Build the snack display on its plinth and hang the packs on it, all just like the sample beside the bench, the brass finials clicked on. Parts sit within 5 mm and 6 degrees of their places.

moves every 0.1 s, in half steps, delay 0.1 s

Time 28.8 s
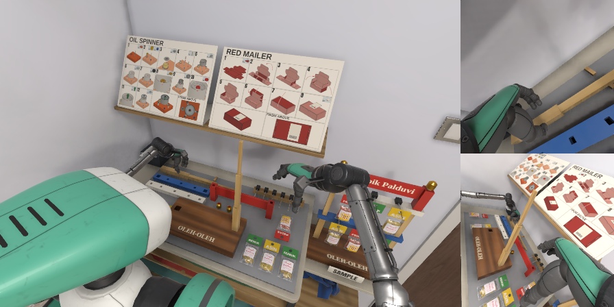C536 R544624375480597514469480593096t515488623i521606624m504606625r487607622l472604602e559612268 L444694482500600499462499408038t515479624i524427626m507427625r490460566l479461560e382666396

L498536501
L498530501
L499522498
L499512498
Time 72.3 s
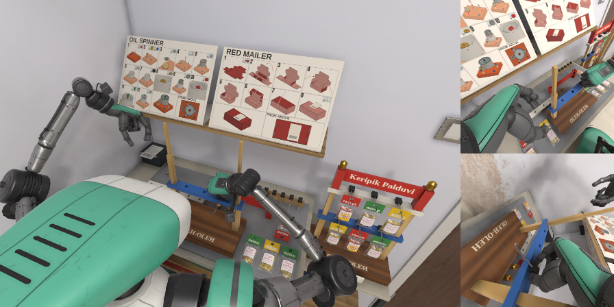C536 R497656401516587547407498536009t514529625i516561626m507545563r490543556l478542551e570656329 L426611420526590466438488423044t515483625i523423626m506424626r490460566l479461560e357623373

Ri499508500m500499503l500499502
Rt501495500m500499507r500498507l500499504
Ri500501500l500499503
Rr500501503l501497504
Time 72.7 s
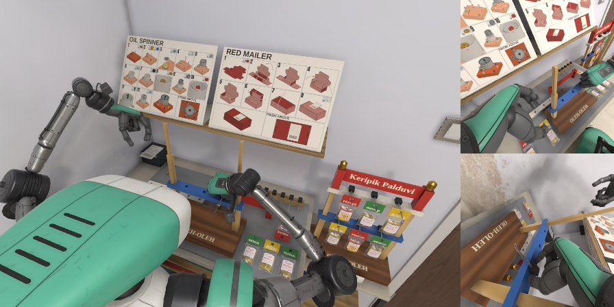C536 R496656401516587547407498536017t514525624i515569626m507544568r490541561l478541554e570656329 L426611420526590466438488423044t515483625i523423626m506424626r490460566l479461560e357623373

Rt502498500i500498500m500500502r500500502l501498503
Rt502499500m500500502r500500502l501500504
Rr500499503
Rm499500502r500500501
Rt502500501m499500502r500499501
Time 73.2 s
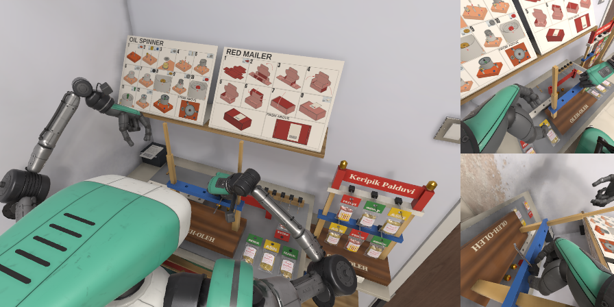C536 R497656401516587547407498536016t515524624i515567626m507543572r490541566l479539559e570656329 L426611420526590466438488423044t515483625i523423626m506424626r490460566l479461560e357623373

Rm500500502
R499490493t502499501i500501500
R495472486
R493454477t500500499
R489442470t499502500
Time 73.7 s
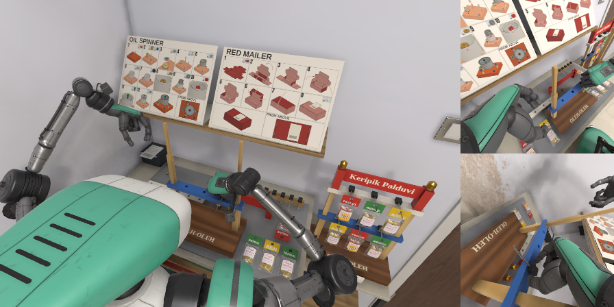C536 R496654400516587547407498536017t516524625i515568626m507543574r490540566l479539560e570655330 L426611420526590466438488423044t515483625i523423626m506424626r490460566l479461560e357623373

R491430463503500500500t499502500
R500416457504500502500
R513408454505502503500
R527406455508506503500
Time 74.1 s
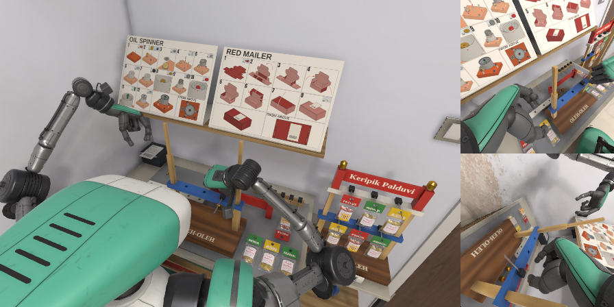C536 R495639392516586549407497536015t516525625i515568626m507543574r490540566l479539560e569649334 L426611420526590466438488423044t515483625i523423626m506424626r490460566l479461560e357623373

R545410460510506505500t500499500
R560418469511508506500
R578434480514510507500
R591456495514510507500
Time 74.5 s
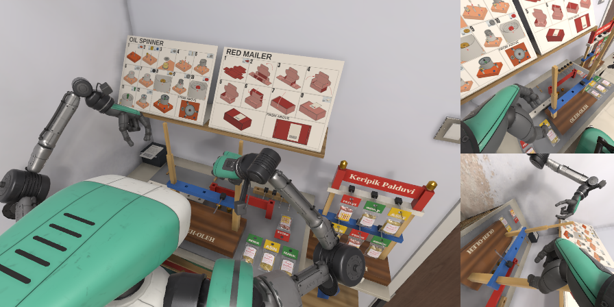C536 R504619383515583554409490540016t515525625i515568626m507543574r490540566l479539560e572642330 L426611420526590466438488423044t515483625i523423626m506424626r490460566l479461560e357623373

R597484514512510505500
R594514532511508504500
R585538548508508501500e497560466
R573554559504506499500
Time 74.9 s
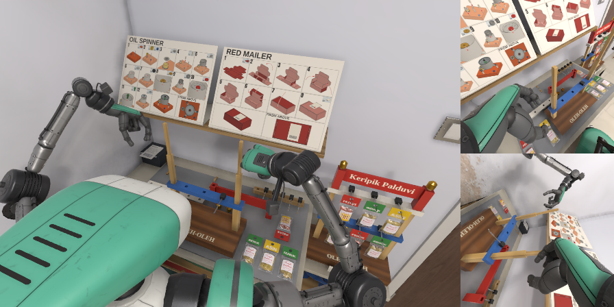C536 R524615386515578561412482544016t515525625i515568626m507543574r490540566l479539560e577647315 L426611420526590466438488423044t515483625i523423626m506424626r490460566l479461560e357623373

R561564564503504497500
R549570566
R541574568499502496500
R534576569498500494500
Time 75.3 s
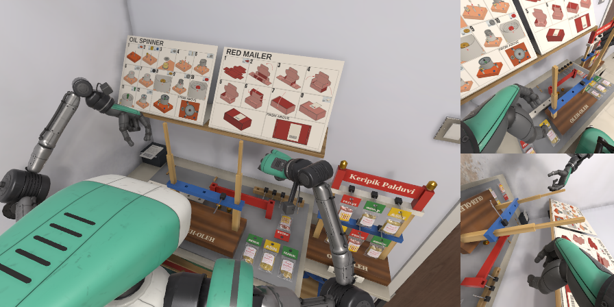C536 R538628399517576563414481546016t515525625i515568626m507543574r490540566l479539560e574659313 L426611421526590466438488423044t515483625i523423626m506424626r490460566l479461560e357623373

R529578570
R524580572499498496500
R518578572498496494500
R514578573496496493500
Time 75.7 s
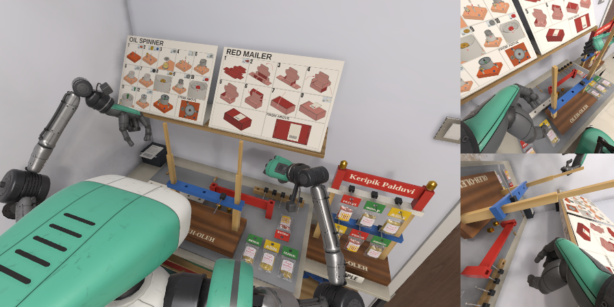C536 R545645414519577561413485546016t515525625i515568626m507543574r490540566l479539560e571665315 L426611420526590466438488423044t515483625i523423626m506424626r490460566l479461560e357623373

R511580573496496493500
R506580574496496493500
R502578575496494493500
R499578575495494494500
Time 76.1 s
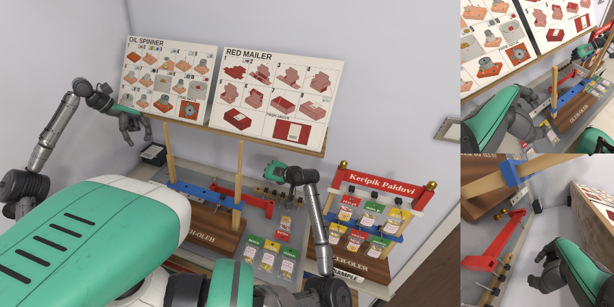C536 R548663430521578559411491544016t515525625i515568626m507543574r490540566l479539560e567668322 L426611420525590466438488423044t515483625i523423626m506424626r490460566l479461560e357623373

R496578575495494494500
R492578573496492493500
R490568562496494493500
R490552540498496494500
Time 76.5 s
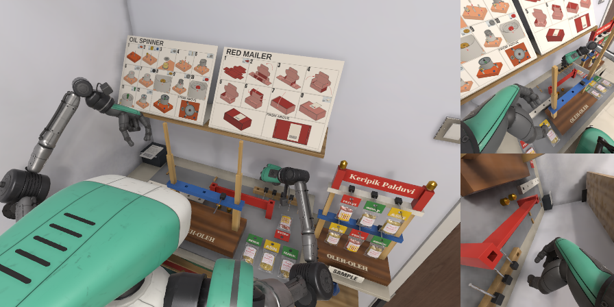C536 R549680446522580556408497540016t515525625i515568626m507543574r490540566l479539560e559670334 L426611420525590466438488423044t515483625i523423626m506424626r490460566l479461560e357623373

R493530522
R495510510502498499500
hold
hold
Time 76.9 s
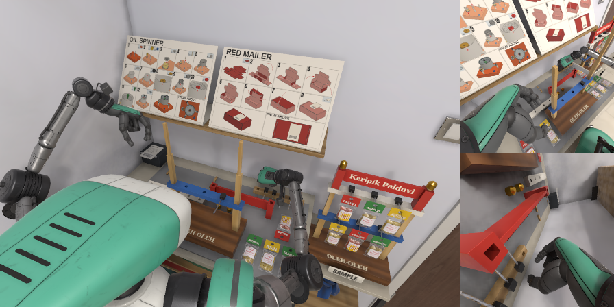C536 R548688452522580556407499538016t515525625i515568626m507543574r490540566l479539560e556671339 L426611420525590466438488423044t515483625i523423626m506424626r490460566l479461560e357623373

hold
R498512501
R496526501
R496536501
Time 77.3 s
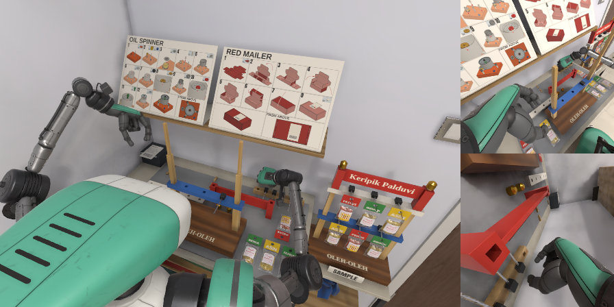C536 R547690452522580556407500538016t515525625i515568626m507543574r490540566l479539560e555671339 L426611420526590466438488423044t515483625i523423626m506424626r490460566l479461560e357623373

R498536501499500498500
R500532500
R499524498
R499512498
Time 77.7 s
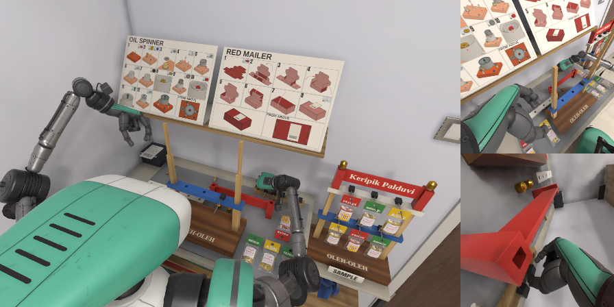C536 R547697452523580555407500538016t515525625i515568626m507543574r490540566l479539560e554673338 L426611420526590466438488423044t515483625i523423626m506424626r490460566l479461560e357623373

hold
hold
Rt499506500i500493500
hold
Rt500506500i501493500
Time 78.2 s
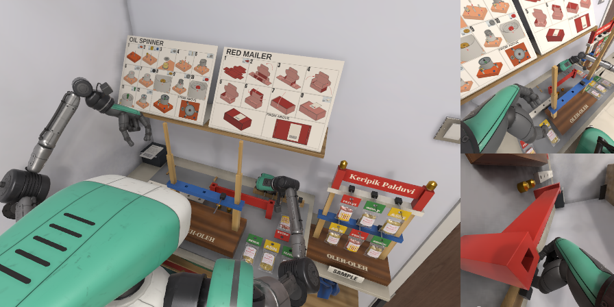C536 R547698452523580556407500538012t515527625i515565626m507543574r490540566l479539560e554674338 L426611420526590466438488423044t515483625i523423626m506424626r490460566l479461560e357623373

Rt500501500i501493500
R500500500i501493500
Ri500493499
Rt501509498i501493498r500500499
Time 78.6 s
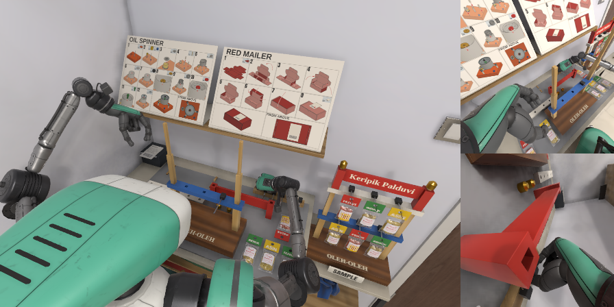C536 R547698452523580556407500538008t515528625i516558627m507543574r490540566l479539560e554674337 L426611420526590466438488423044t515483625i523423626m506424626r490460566l479461560e357623373

Rt502517495i502489495m500500497r500500497l500500497
Rt503523493i503484493
Rt502521493m500500497r500500497l501500497
Rt502520494i503482493m500500497r500500497l501501498
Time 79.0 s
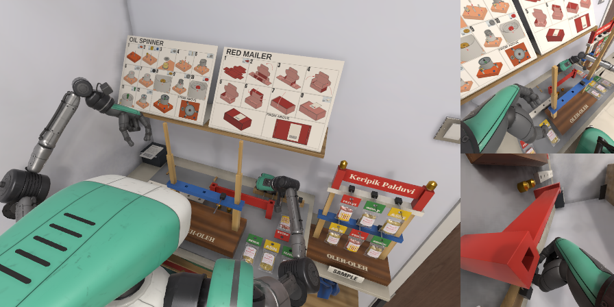C536 R547698452523580556407500538005t515530624i516558626m507543571r490540563l478539557e554674338 L426611420526590466438488423044t515483625i523423626m506424626r490460566l479461560e357623373

R502498499t502519494m500500497l501501498
R503498497m500500497r500500497l500500498
Rm500500497l500500498
R502500499m500500497r500501497l500500498
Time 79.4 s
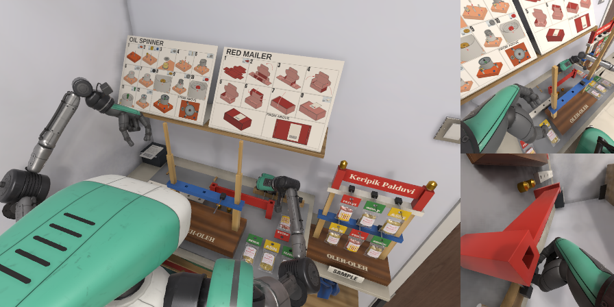C536 R547698452523580556407500538005t515530624i516558626m507544568r490540560l479540555e554674337 L426611420526590466438488423044t515483625i523423626m506424626r490460566l479461560e357623373

hold
Rm500500497r500501498l500501498
hold
hold
R500484500m500501498r500501499l500501499
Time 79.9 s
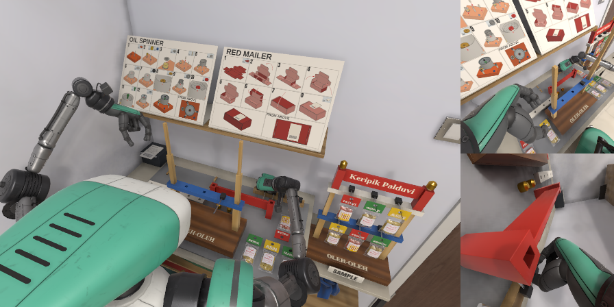C536 R547698452523580556407500538005t515531624i516558626m507544564r490541557l478541552e554674337 L426611420526590466438488423044t515483625i523423626m506424626r490460566l479461560e357623373

R500468500
R502456499
R501450492r500501499
R498436473
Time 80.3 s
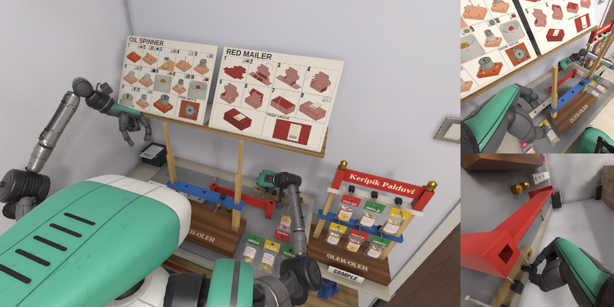C536 R547691452523580556407500538006t515530624i516558626m507545562r490542557l478542551e555672338 L426611420526590466438488423044t515483625i523423626m506424626r490460566l479461560e357623373

R496424453499502498500
R494424436
R492426424496502498500
R490430419
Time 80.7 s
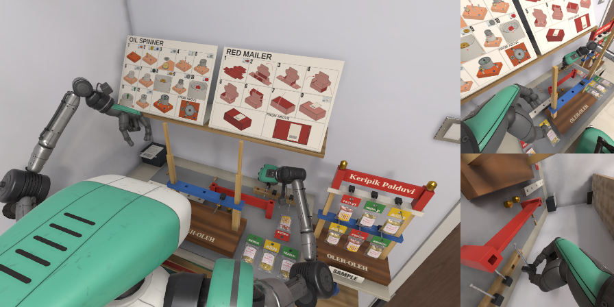C536 R547676441525580555408502539006t515530624i516558626m507545562r490542556l478542551e561669333 L426611420526590466438488423044t515483625i523423626m506424626r490460566l479461560e357623373

R490432419496500498500
R487434418496500498500
R481434418496500498500
R479434418496500498500
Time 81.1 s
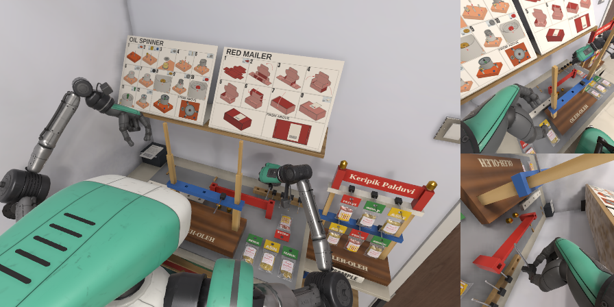C536 R544661423526581553408504540006t515530624i516558626m507545562r490542556l478542551e568665323 L426611420526590466438488423044t515483625i523423626m506424626r490460566l479461560e357623373

R479434418497500497500
R474436419497500497500
R470436420496500498500e512476489
R464436422496500498500
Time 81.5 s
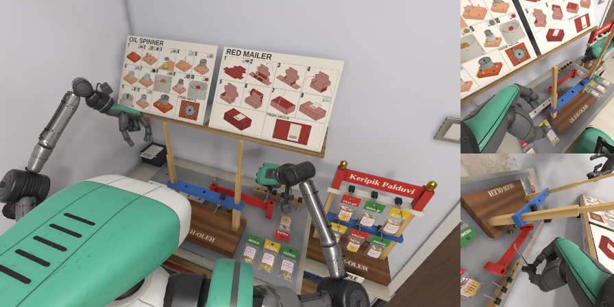C536 R539647405529580552408507540006t515530624i516558626m507545562r490542556l478542551e573659316 L426611420526590466438488423044t515483625i523423626m506424626r490460566l479461560e357623373

R458436425497498497500
R451436429
R442436434499496498500
R431442446
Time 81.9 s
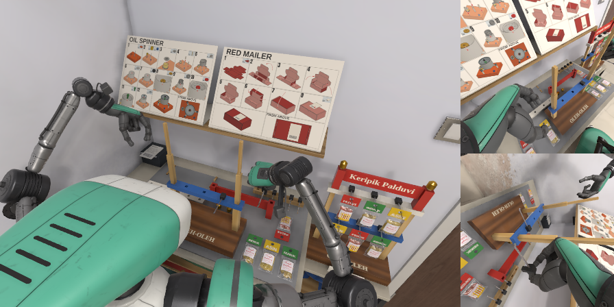C536 R529633389530580552408509539006t515530624i516558626m507545562r490542556l478542551e575653316 L426611420526590466438488423044t515483625i523423626m506424626r490460566l479461560e357623373

R419450459499496498500
R406462478500496500500e479452574
R400476498501496502500e471454576
R398494517500496503500e461470580
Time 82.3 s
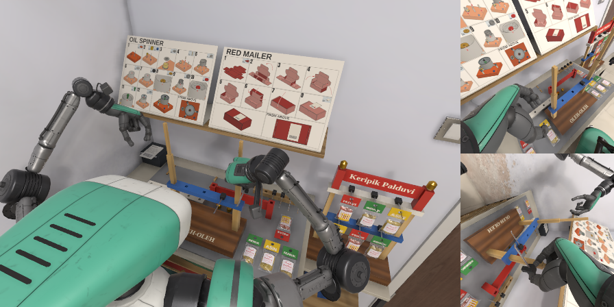C536 R511624382530580552407510537006t515530624i516558626m507545562r490542556l478542551e573643328 L426611420525590466438488423044t515483625i523423626m506424626r490460566l479461560e357623373

R402508530501496504500
R408522543504498505500
R413530552504498505500
R418538555502498506500
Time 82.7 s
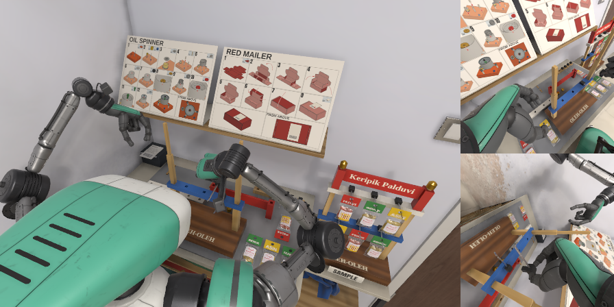C536 R490626390528580554407508535006t515530624i516558626m507545562r490542556l478542551e563639345 L426611420525590466438488423044t515483625i523423626m506424626r490460566l479461560e357623373

R424544559502500506500
R428550560505500506500
R431554563505500506500
R436558564502502506500
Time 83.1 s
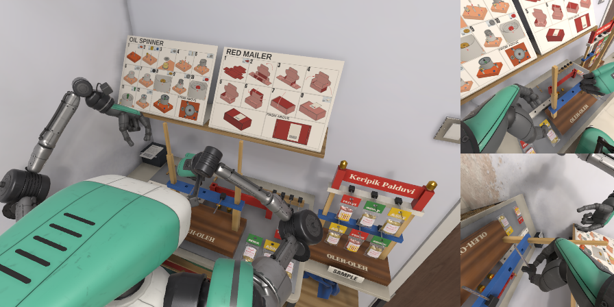C536 R473636402525580555407505535006t515530624i516558626m507545562r490542556l478542551e553642355 L426611420525590466438488423044t515483625i523423626m506424626r490460566l479461560e357623373

R444558560502502506500
R457548548502500506500
R472534532502500506500
R488518516
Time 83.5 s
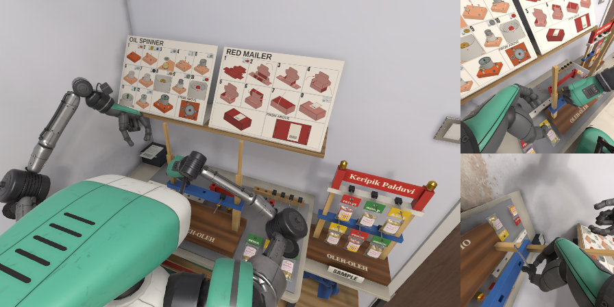C536 R462647414523580555407502537006t515530624i516558626m507545562r490542556l478542551e545647360 L426611421525590466438488423044t515483625i523423626m506424626r490460566l479461560e357623373

R497506505
hold
hold
R500500500500502503500
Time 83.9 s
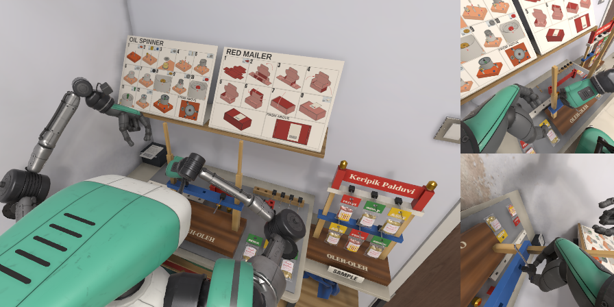C536 R461648415522580556407500537006t515530624i516558626m507545562r490542556l478542551e544649360 L426611420526590466438488423044t515483625i523423626m506424626r490460566l479461560e357623373

R500500500498502507500
R501500502497502508500
R501500502497502508500
R500504500
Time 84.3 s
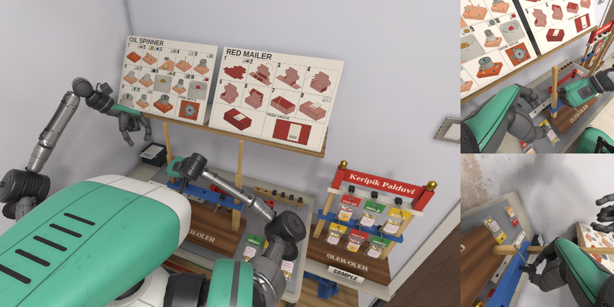C536 R461649415520582554408497538006t515530624i516558626m507545562r490542556l478542551e544650359 L426611420526590466438488423044t515483625i523423626m506424626r490460566l479461560e357623373

R499510498
R499512498
R500510500
hold
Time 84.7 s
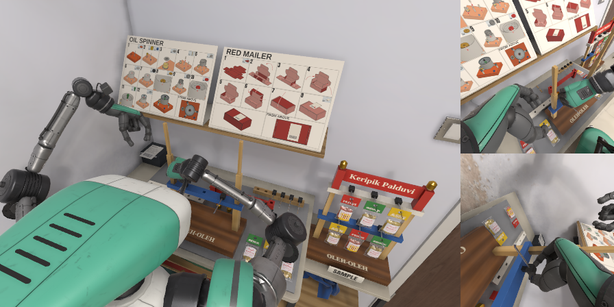C536 R461651415519582554408496539006t515530624i516558626m507545562r490542556l478542551e545652359 L426611420526590466438488423044t515483625i523423626m506424626r490460566l479461560e357623373

hold
hold
R499506498
R499514498
R502516499
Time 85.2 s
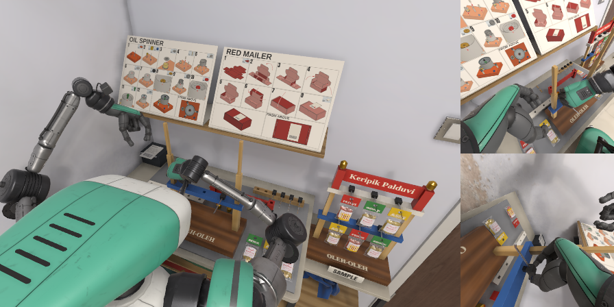C536 R461652415519582554408496539006t515530624i516558626m507545562r490542556l478542551e545652358 L426611420526590466438488423044t515483625i523423626m506424626r490460566l479461560e357623373

R502514499
R500510500
R500504500503500500500
hold
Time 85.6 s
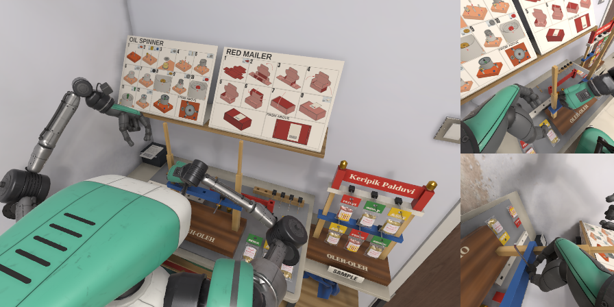C536 R461655415519582554408496538006t515530624i516558626m507545562r490542556l478542551e545654358 L426611420526590466438488423044t515483625i523423626m506424626r490460566l479461560e357623373

R500500500500500500500
R500500500t501514496i502486495
Rt500505499i501495499
Rt500499500i500501500
Rt500499500i500501500
Rt501498500i500502500
Rt501498500i500502500
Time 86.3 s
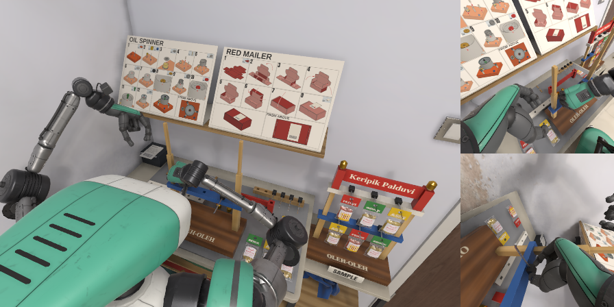C536 R461655415519582554408495538009t514529625i516560626m507545562r490542556l478542551e545654357 L426611420526590466438488423044t515483625i523423626m506424626r490460566l479461560e357623373

Rt500495499i499507499m500500502r500499502l500499501
Rt500496499r500497503l500500503
Rt500499500m500500505r500499506l500499504
Rt500502500i500502500m499499508r500499504l501497504
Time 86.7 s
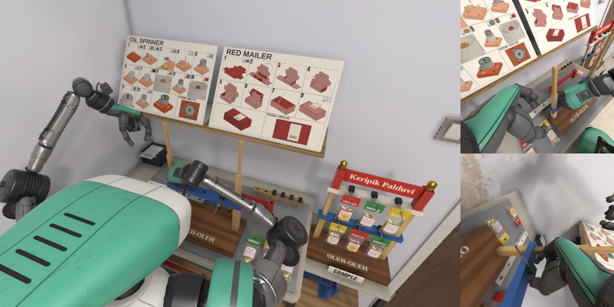C536 R461655415519582554408495538016t515524624i515566625m507545564r490540558l478541553e545654357 L426611420526590466438488423044t515483625i523423626m506424626r490460566l479461560e357623373

Rr500500503l501498505
Rm500500504r500500502
Rm500500502r500500502
Rm500500502r500500502l500500502
Rm500500502r500500502
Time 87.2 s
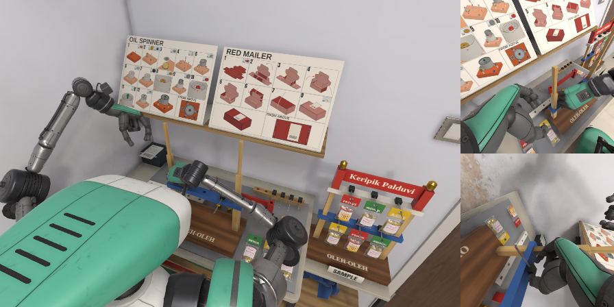C536 R461655415519582554408495538014t515527624i515567625m506544572r490540564l479539559e546654357 L426611420526590466438488423044t515483625i523423626m506424626r490460566l479461560e357623373

Rm500500502r500500502
hold
R500496497t500499500i500501500
R497482487
R492464475
R489450467
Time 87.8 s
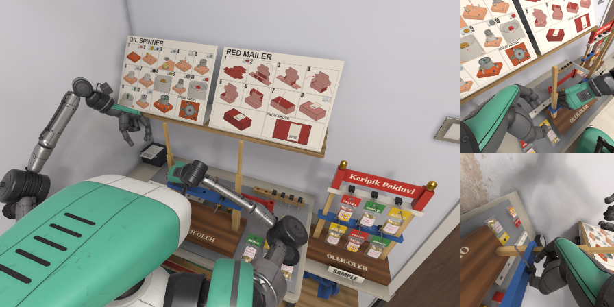C536 R461653414518582554408495538015t515526624i515568625m506543574r490540566l478539560e545653358 L426611420526590466438488423044t515483625i523423626m506424626r490460566l479461560e357623373

R494442460
R518436447499498498500
R543434436497494497500
R564440436496494498500
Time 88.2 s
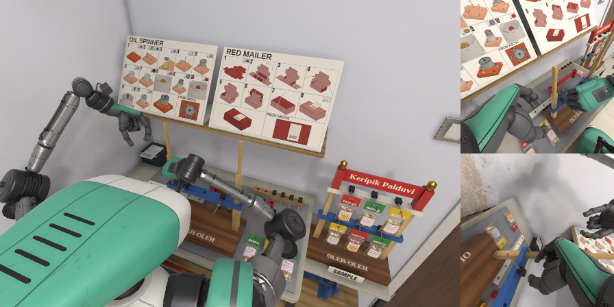C536 R461641405518582555407496538015t515526624i515568625m506543574r490540566l478539560e544647360 L425611421526590466438488423044t515483625i523423626m506424626r490460566l479461560e357623373

R576450438494494500500t500499500
R586458443494494500500
R591464447497494500500
R597472453497494500500
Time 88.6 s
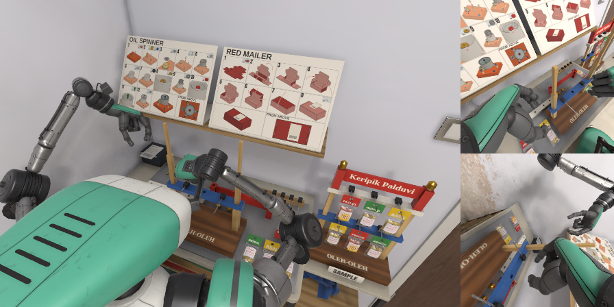C536 R476630392516583553406497533016t515525624i515568625m506543574r490540566l478539560e555644353 L426611420526590466438488423044t515483625i523423626m506424626r490460566l479461560e357623373

R602478459497496500500
R607486467497496500500
R608496477497496500500
R610510492
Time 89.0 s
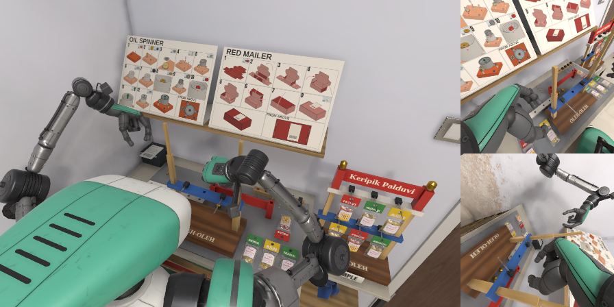C536 R498625383513583554404496529016t515525624i515568625m506543574r490540566l478539560e568646336 L426611420526590466438488423044t515483625i523423626m506424626r490460566l479461560e357623373

R609520506500500500500
R602532522503500500500
R594544537504502499500e494556457
R584554551506504498500
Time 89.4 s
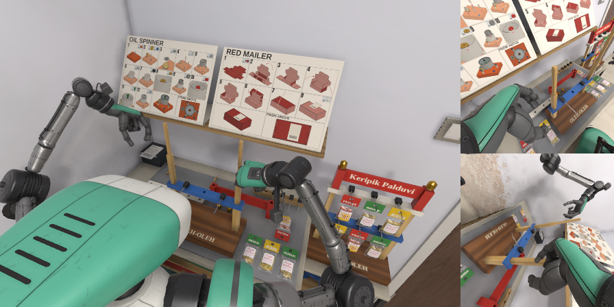C536 R520629383511583555404495528016t515525624i515568625m506543574r490540566l478539560e575654317 L426611420526590466438488423044t515483625i523423626m506424626r490460566l479461560e357623373

R575558562506504498500
R565562568505504496500
R556566573505504496500
R549568577506504498500
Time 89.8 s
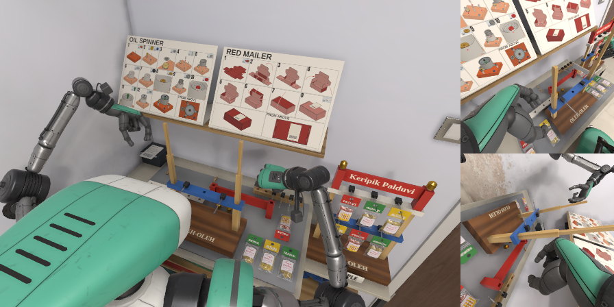C536 R537641396513581557405495530016t515525624i515568625m506543574r490540566l478539560e571665314 L426611420526590466438488423044t515483625i523423626m506424626r490460566l479461560e357623373

R543568579507506496500
R539570581506506495500
R536570583506506495500
R531572584506504495500
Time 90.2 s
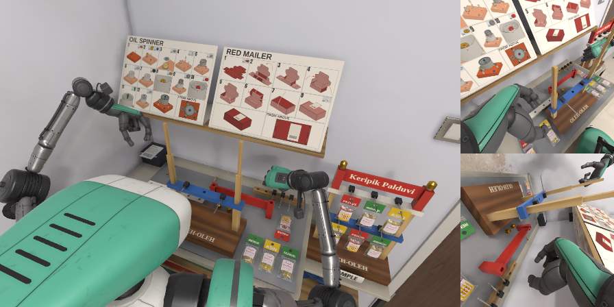C536 R546655413517578560406495533016t515525624i515568625m506543574r490540566l478539560e569669315 L426611420526590466438488423044t515483625i523423626m506424626r490460566l479461560e357623373

R527572583506504495500
R524572582506504495500
R523574584508504493500
R519576582508504493500
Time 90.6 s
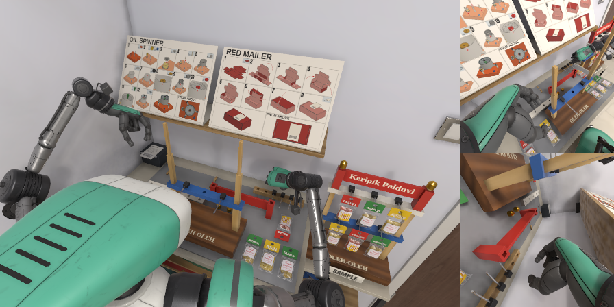C536 R552670431521576562406497535016t515525624i515568625m506543574r490540566l478539560e564672322 L426611420525590466438488423044t515483625i523423626m506424626r490460566l479461560e357623373

R516576573506504495500
R512564553503504495500
R508548533
R503528516503502497500
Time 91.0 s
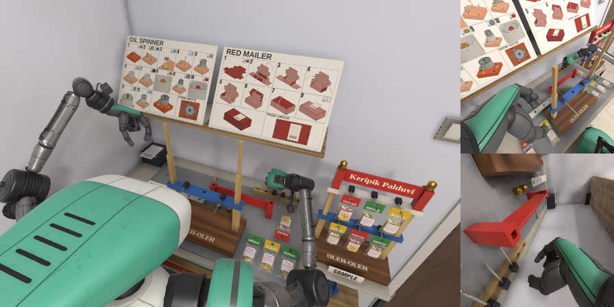C536 R556684446525573564407499537016t515525624i515568625m506543574r490540566l478539560e558675331 L426612421525590466438488423044t515483625i523423626m506424626r490460566l479461560e357623373

hold
hold
hold
hold
